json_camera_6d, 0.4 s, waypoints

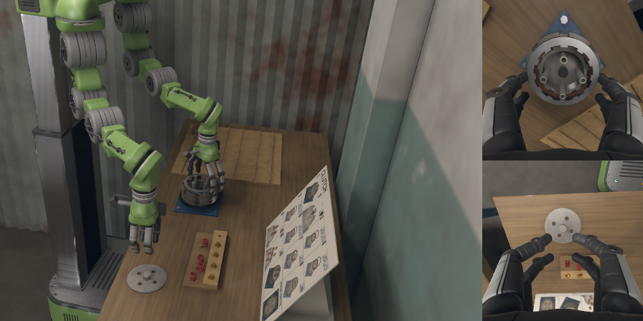R -249 218 1263, -8 86 51, 10 -50 86, 31, tips 18 -24 147, 18 23 146, -18 23 146, -18 -23 146. L -122 64 1625, -8 86 51, -63 -44 64, 106, tips 19 61 148, 18 -60 148, -18 -66 147, -18 66 147. Base. Camera 975, 8 -86 -51
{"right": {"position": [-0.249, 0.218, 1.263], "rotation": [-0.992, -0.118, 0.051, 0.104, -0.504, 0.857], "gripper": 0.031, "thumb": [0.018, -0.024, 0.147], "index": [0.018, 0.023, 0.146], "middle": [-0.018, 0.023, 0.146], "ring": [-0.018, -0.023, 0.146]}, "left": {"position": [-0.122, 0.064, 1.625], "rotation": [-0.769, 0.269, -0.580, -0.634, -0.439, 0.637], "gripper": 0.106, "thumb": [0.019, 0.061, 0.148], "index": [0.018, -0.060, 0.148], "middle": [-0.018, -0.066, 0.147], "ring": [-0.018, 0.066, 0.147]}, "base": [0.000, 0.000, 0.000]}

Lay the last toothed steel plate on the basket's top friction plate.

{"right": {"position": [-0.249, 0.218, 1.264], "rotation": [-0.992, -0.116, 0.052, 0.104, -0.503, 0.858], "gripper": 0.031, "thumb": [0.018, -0.024, 0.147], "index": [0.018, 0.023, 0.147], "middle": [-0.018, 0.023, 0.147], "ring": [-0.018, -0.023, 0.146]}, "left": {"position": [-0.122, 0.070, 1.629], "rotation": [-0.767, 0.249, -0.592, -0.634, -0.440, 0.636], "gripper": 0.091, "thumb": [0.019, 0.058, 0.148], "index": [0.018, -0.054, 0.149], "middle": [-0.018, -0.066, 0.147], "ring": [-0.018, 0.066, 0.147]}, "base": [0.000, 0.001, 0.000]}
